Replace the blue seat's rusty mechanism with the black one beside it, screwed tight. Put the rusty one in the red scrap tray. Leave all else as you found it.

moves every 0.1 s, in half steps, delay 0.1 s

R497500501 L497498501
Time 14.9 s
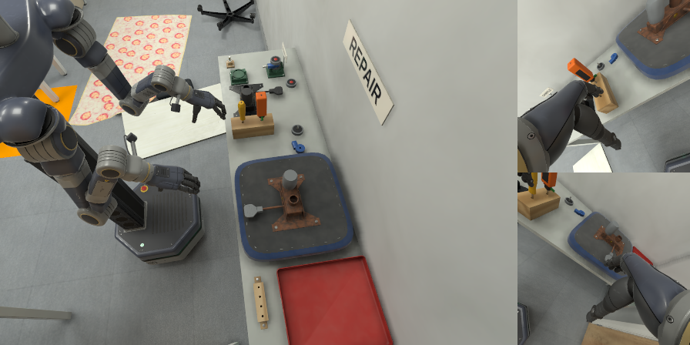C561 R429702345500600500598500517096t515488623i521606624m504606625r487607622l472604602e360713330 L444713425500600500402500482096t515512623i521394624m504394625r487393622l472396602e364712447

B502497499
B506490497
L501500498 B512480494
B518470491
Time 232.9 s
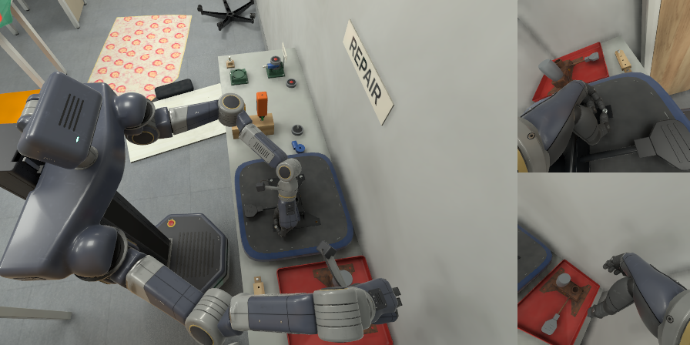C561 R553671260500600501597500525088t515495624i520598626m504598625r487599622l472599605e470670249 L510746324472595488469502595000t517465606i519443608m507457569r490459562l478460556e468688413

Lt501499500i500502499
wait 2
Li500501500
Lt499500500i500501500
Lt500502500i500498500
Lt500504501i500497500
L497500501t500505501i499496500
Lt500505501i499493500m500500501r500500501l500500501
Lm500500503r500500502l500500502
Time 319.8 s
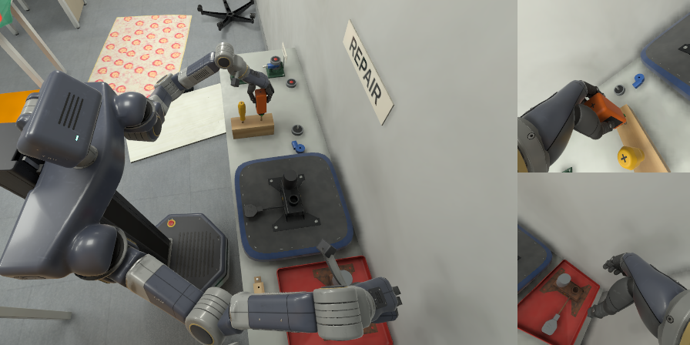C561 R553671261500600500597500525088t515495624i520598626m504598625r487599622l472599605e470670249 L496713448505600495401504490036t516478624i522427626m505428626r488437621l473433609e401704456

L497512497
L497502497r500501500
hold
L498496499
L498498499t503465488i499523493m499511496r500499500
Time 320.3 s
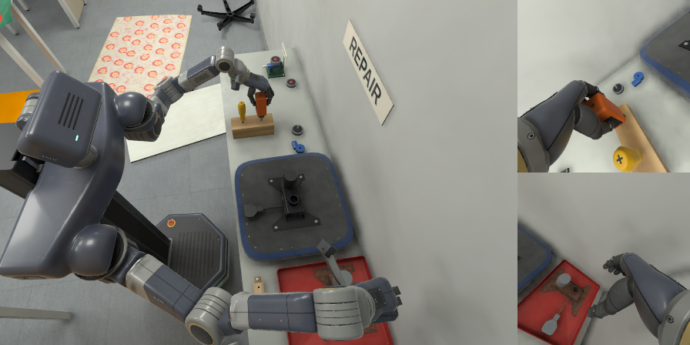C561 R553671261500600500597500525088t515495624i520598626m504598625r487599622l472599605e470670249 L496715448505600495401504490036t516478624i522427626m505428626r488437621l473433609e401706456

Lt501483496i499510498m500505499r500499500
Lt500501500i500499500m500499500
Lt500502500i500498500m501498500r500498500l500498500
Lt500503500i500497500m500497500r500497500l500496500
Lt500503500i500497500m500497500r500495500l500495500
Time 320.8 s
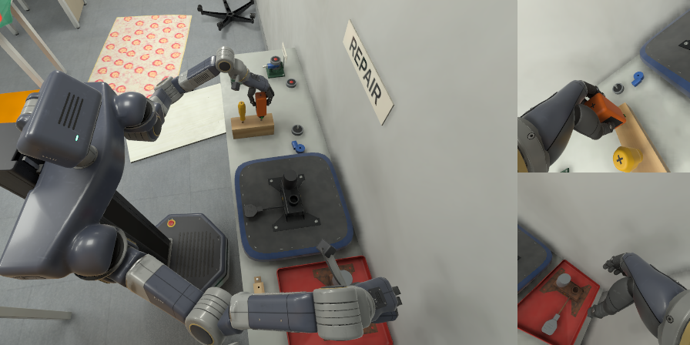C561 R553671261500600500597500525088t515495624i520598626m504598625r487599622l472599605e470670249 L496716448505600495401504490041t515481625i522425626m505426626r488436621l473432609e401706456

Lt500509500i500492500m500492500r500485500l500486500
Lt500514500i500487500m499486500r500483501l500482500
Lt500511500i499491500m499490500r500486501
Lt500506500r500490500
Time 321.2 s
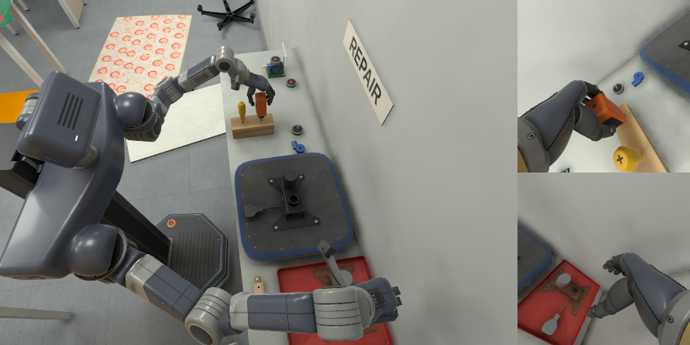C561 R553671261500600500597500525088t515495624i520598626m504598625r487599622l472599605e470670249 L496715448505600495401504490061t515491625i522415626m505415626r488420622l472414610e401706456

Lt500501500r500494500l500498499
L496488499e500484506
L498472499e505476510
L498450499
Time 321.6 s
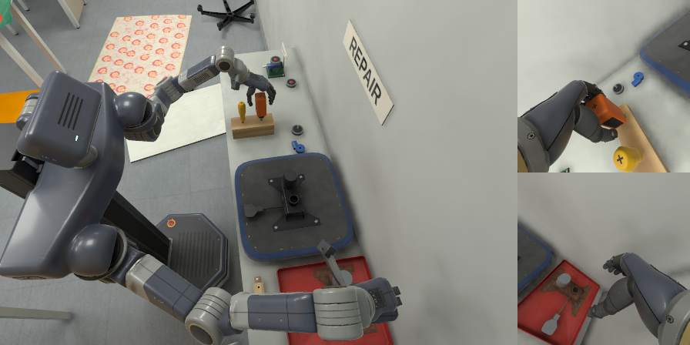C561 R553671261500600500597500525088t515495624i520598626m504598625r487599622l472599605e470670249 L495714448505600495401504490066t515494625i521413626m504413626r488413622l473413610e401703457

L499432497
L497422497
L495420496t500502500i500498500m500497500r500497500l499494498e521444513
L486422498t500511500i500489500m500489500r500489500l499488495e511442512
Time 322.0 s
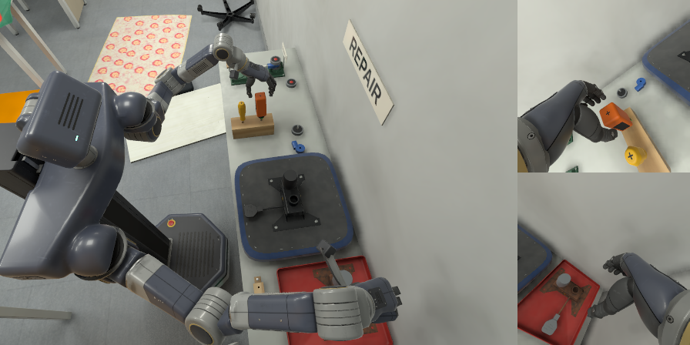C561 R553671261500600500597500525088t515495624i520598626m504598625r487599622l472599605e470670249 L495699448505600495401504490066t515494625i521413626m504413626r488412622l473414610e405693460

L476426497t500518498i500485499m500481499r500481500l499483493
L462432494i500487499
L451442491i500492498m500491499
L454456492i500496499l499496498
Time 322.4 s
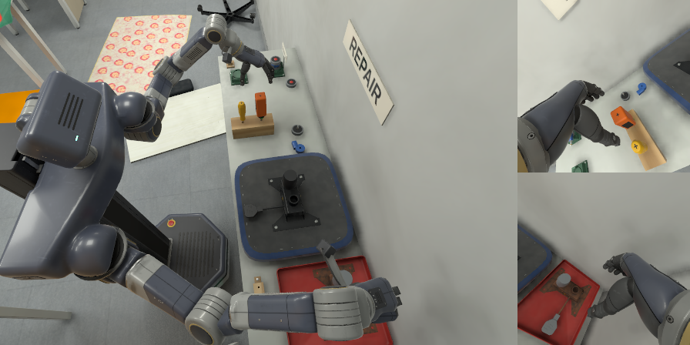C561 R553671261500600500597500525088t515495624i520598626m504598625r487599622l472599605e470670249 L489683447505600495401505490096t515511623i521397625m504395625r488394622l472398604e403684461

L466470495t500501500
L480484498l500499499
hold
hold
